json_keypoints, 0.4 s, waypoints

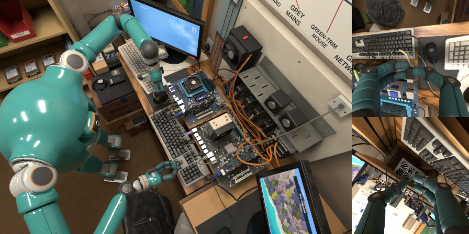R 524 -139 892, 83 48 -29, -54 57 -61, 12, tips 0 -15 145, 12 14 147, -12 14 147. L 425 234 960, 11 -19 -98, -37 90 -21, 7, tips 0 12 128, 12 -10 130, -12 -14 132. Base. Camera 517 -288 1776, 0 42 -91, 100 4 2
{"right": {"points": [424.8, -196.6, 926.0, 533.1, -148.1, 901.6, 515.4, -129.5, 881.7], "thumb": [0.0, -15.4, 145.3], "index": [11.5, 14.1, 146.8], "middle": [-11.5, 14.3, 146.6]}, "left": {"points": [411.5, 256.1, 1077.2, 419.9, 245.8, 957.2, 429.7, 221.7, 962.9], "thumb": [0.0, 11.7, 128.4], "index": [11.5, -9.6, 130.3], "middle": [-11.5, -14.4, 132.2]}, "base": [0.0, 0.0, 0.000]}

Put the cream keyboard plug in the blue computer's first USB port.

{"right": {"points": [424.9, -196.8, 925.9, 533.2, -148.4, 901.7, 515.3, -129.5, 881.4], "thumb": [0.0, -15.6, 145.4], "index": [11.5, 14.4, 146.9], "middle": [-11.5, 14.6, 146.7]}, "left": {"points": [419.0, 260.0, 1079.5, 428.0, 246.9, 960.2, 435.2, 228.7, 964.4], "thumb": [0.0, 4.4, 124.8], "index": [11.5, -4.4, 127.3], "middle": [-11.5, -3.9, 126.6]}}
